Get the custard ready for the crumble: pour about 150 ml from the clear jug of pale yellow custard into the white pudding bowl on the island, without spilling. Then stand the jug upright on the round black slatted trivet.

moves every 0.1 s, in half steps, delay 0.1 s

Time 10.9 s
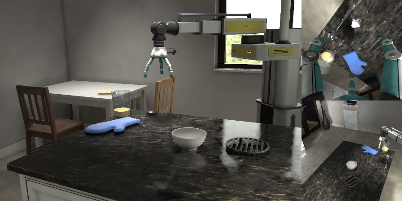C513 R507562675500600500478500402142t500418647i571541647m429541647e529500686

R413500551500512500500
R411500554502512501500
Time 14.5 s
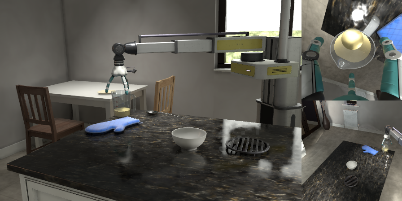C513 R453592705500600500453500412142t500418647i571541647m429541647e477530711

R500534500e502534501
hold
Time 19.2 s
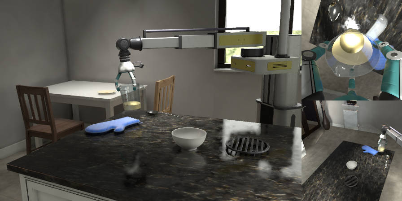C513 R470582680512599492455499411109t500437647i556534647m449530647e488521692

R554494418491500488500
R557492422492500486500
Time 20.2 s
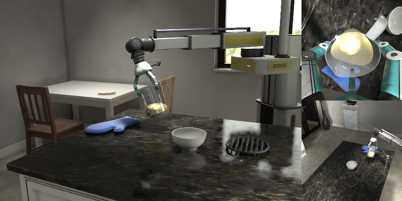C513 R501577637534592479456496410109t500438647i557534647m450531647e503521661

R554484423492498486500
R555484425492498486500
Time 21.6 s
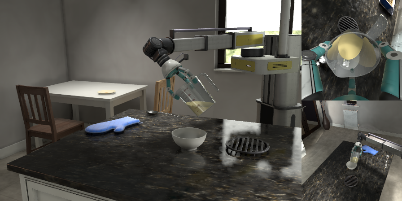C513 R542564576563570466458494410109t500438647i556534647m450531647e523521614

R543480430493500489500
R540480440493498489500
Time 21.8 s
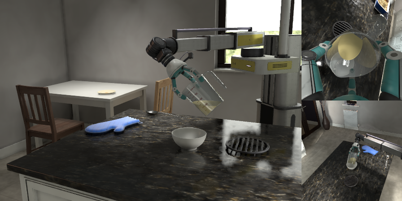C513 R548562568566567464458493410109t500438647i556534647m450531647e526521607

R536478447493500489500
R531482455494500490500i460478495m539482492
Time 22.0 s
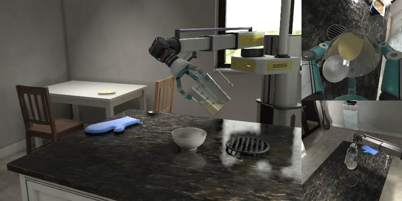C513 R552560562568563464458493409109t500438647i556534647m450531647e528521602

R523486465495500493500
R517488475497500494500
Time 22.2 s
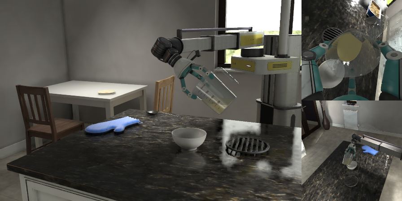C513 R555558557570561463458493410109t500438647i556535647m450531647e529521599

R511492485
R508494491498500496500m538483493
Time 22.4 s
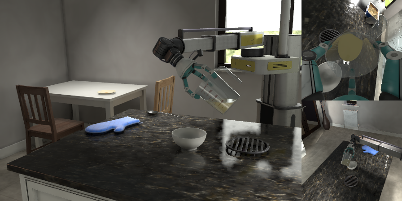C513 R557558554571560462458493410109t500438647i556535647m450531647e530521597

hold
R500496500
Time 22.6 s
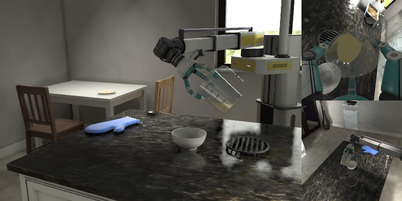C513 R558557553571559462458493410109t500438647i556535647m450531647e530521596

hold
hold
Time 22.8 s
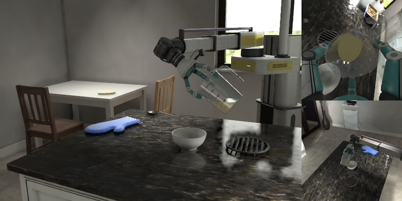C513 R557557553571559462458492410109t500438647i556535647m450531647e530521597

R499498502
R499506502e497510501
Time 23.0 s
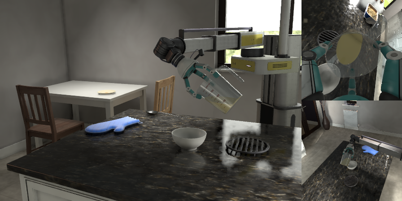C513 R557557553571559462458492410109t500438647i556535647m450531647e530521597

R499518502e498520499
R500530500e500532500
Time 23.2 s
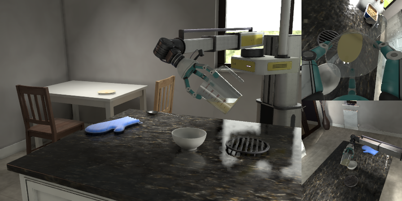C513 R557558553571559462458492410109t500438647i556535647m450531647e530522597

R500542500e501540498
R500552500e503544499
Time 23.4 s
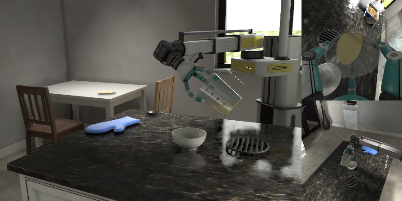C513 R557563553571559462458492410109t500438647i556535647m450531647e530528596

R499554502e503544499
R499550502e502544501
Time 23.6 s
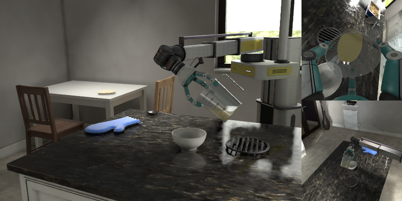C513 R557569553570560462458493410109t500438647i556535647m450531647e530533596

R499546502e499544502
R500546500e500544500
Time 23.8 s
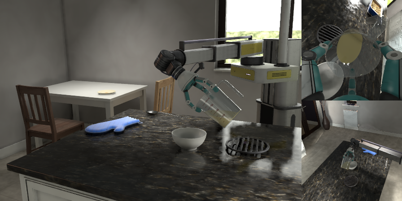C513 R557574553570561462458493410109t500438647i556535647m450531647e530538596

R502548501i460479495m539483492e500544500
R501546503e500544500
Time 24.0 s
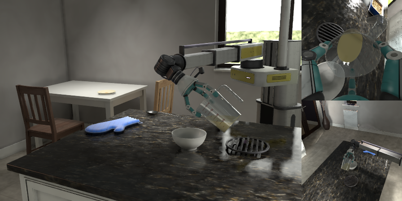C513 R557579553570561462458493410109t500438647i556535647m450531647e531543596

R499546502e499544502
R499544502m538484493e497544501
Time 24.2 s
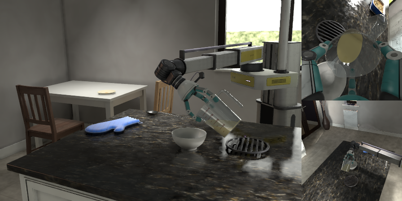C513 R557584553570560462458493410109t500438647i556535647m450531647e531548596

R500538500e496544502
R499524502e495534501
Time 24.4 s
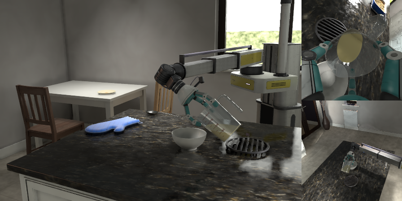C513 R557588553570560462458493410109t500438647i556535647m450531647e530553596

R499508502
Rt499523500m539483493
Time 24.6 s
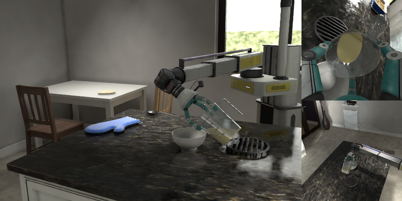C513 R557591553571559462458492410109t500438647i556535647m450531647e530555597

hold
hold
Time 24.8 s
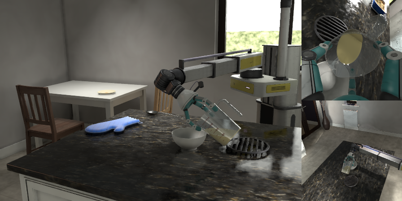C513 R557591553571559462458492410109t500438647i556535647m450531647e530554597

hold
R499494502498500496500
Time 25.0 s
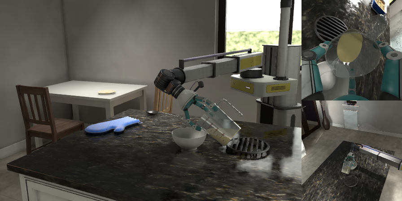C513 R557591553571559462458492410109t500438647i556535647m450531647e530554597

R495490501496500495500
R489490507497500494500
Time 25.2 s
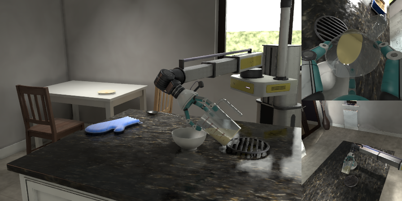C513 R557590553571558461458492410109t500438647i556535647m450531647e529554597

R491484511496498491500
R491480511494498490500
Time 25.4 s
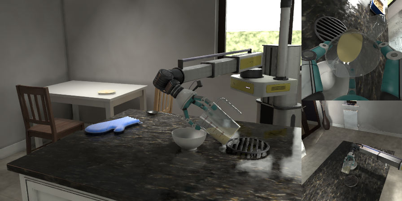C513 R556590554573556461458492410109t500438647i556535647m450531647e527555598

R484482512495500493500
R481484512495500493500
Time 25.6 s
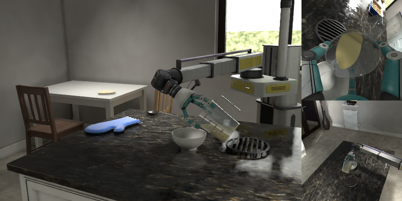C513 R555588555575553460458492410109t500438647i556535647m450531647e525555599

R485478510494500490500
R490478506494500490500
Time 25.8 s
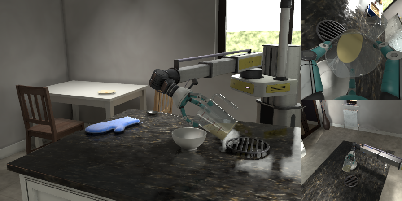C513 R553586556576551460458491410109t500438647i556535647m450531647e523555601

R493478505494500490500t500526499i459474493m538476491
R495478504494500490500t500529497
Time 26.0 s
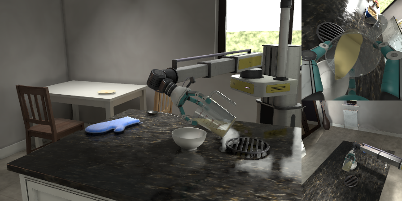C513 R552584557578547459457491410109t500438647i556535647m450531647e521555601

R498478503494500490500
R495482504495500493500
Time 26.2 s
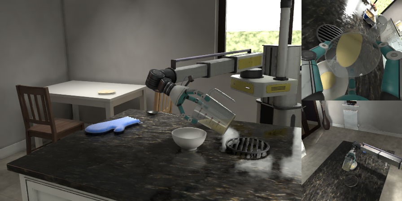C513 R552582557579545458457491410109t500437647i556535647m449530647e521555602

R495482504495500493500
R498482503495500493500
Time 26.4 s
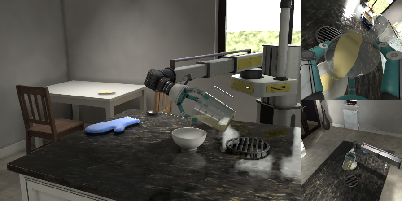C513 R551580557580542457457491410109t500437646i555535647m449529647e519555603

hold
R500490500498500496500
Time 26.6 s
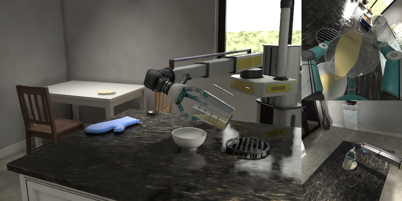C513 R551579557581539457457490410109t500437646i555535647m449529647e519555603

R499492502
R498494503499500497500
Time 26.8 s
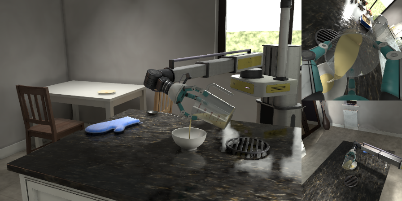C513 R551578557581538456457490410109t500437646i555535647m449529647e519555603

R499490502498500496500
hold
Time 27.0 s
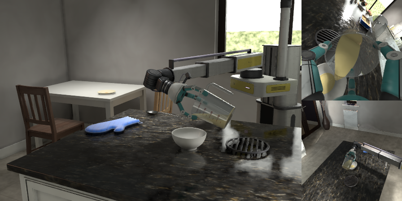C513 R551578558582538456457491410109t500437646i555535647m449529647e518555603

R500490500498500496500
R499492502
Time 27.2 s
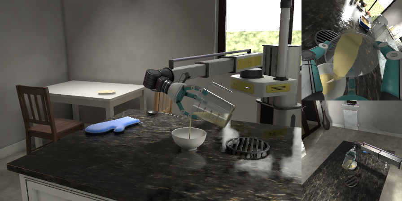C513 R551578558582537456456490411109t500437646i555535647m449529647e518555603

R499490502498500496500
R499492502
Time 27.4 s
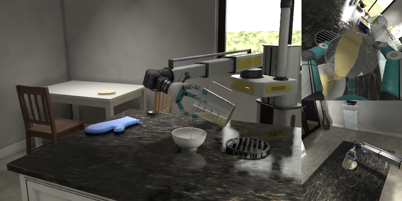C513 R551577558582536456456490411109t500437646i555535647m449529647e518555604

R499494502499500497500
R501488503499500495500
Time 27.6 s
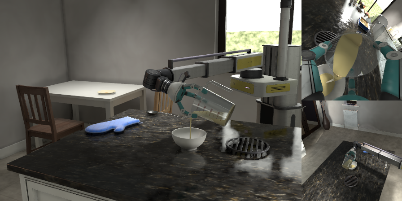C513 R551576558582535456456490411109t500437646i555535647m449529647e518555604

hold
R499490502498500496500
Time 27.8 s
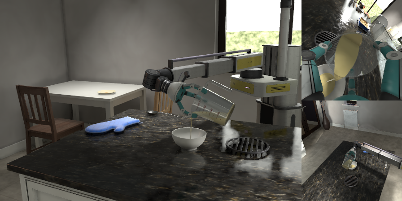C513 R551575558583533456456490411109t500437646i555535647m449529647e517555604

hold
R499490502498500496500
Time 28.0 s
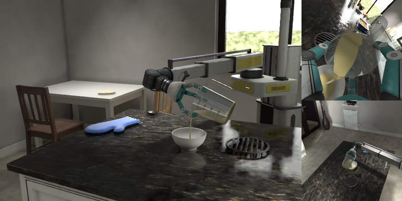C513 R551575558583533455456490411109t500437646i555535647m449529647e517555604

hold
R499490502498500496500
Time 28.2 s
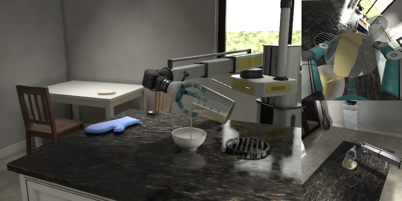C513 R551574558584532455456490411109t500437646i555535647m449529647e517555604

R499490502498500496500
R499490502498500496500
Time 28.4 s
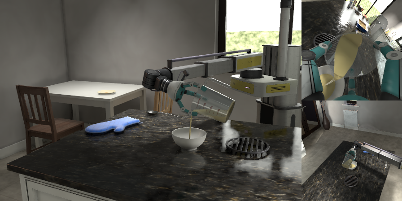C513 R550574558584531455456490411109t500437646i555535647m449529647e517555604

R498494503
R499490502498500496500
